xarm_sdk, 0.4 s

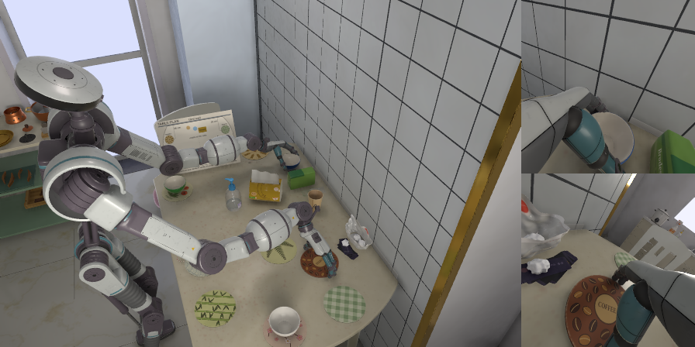R 800 -309 7, -1 -2 -100, 24 -97 2, 119, tips 22 -31 142, 29 145 144, 6 145 144. L 940 330 61, 44 -54 -72, -77 -64 1, 110, tips 21 8 153, 30 -121 155, 6 -123 154. Base. Camera 229 -1295 1441, 24 73 -64, 94 -35 -4
right.set_servo_cartesian([799.5, -308.6, 7.3, 178.9, 0.9, 13.7])
right.set_gripper_position(850)
right.move_thumb(21.7, -31.1, 142.2)
right.move_index(29.0, 144.9, 143.9)
right.move_middle(6.3, 144.7, 144.1)
left.set_servo_cartesian([939.8, 330.3, 61.3, 179.5, -44.1, -50.2])
left.set_gripper_position(784)
left.move_thumb(20.8, 7.9, 153.4)
left.move_index(29.9, -121.4, 154.6)
left.move_middle(5.9, -123.0, 154.5)
base.move(0.0, 0.0, 0.0)

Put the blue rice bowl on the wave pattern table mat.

right.set_servo_cartesian([797.7, -311.9, -1.8, 180.2, 1.2, 13.5])
right.move_thumb(21.7, -27.8, 143.6)
right.move_index(30.1, 140.9, 144.9)
right.move_middle(5.7, 143.6, 146.0)
left.set_servo_cartesian([926.0, 311.5, 151.0, 179.8, -43.2, -52.6])
left.set_gripper_position(677)
left.move_thumb(20.8, -7.8, 156.2)
left.move_index(30.0, -113.0, 156.0)
left.move_middle(5.9, -113.7, 155.1)
base.move(0.1, 0.0, 0.0)
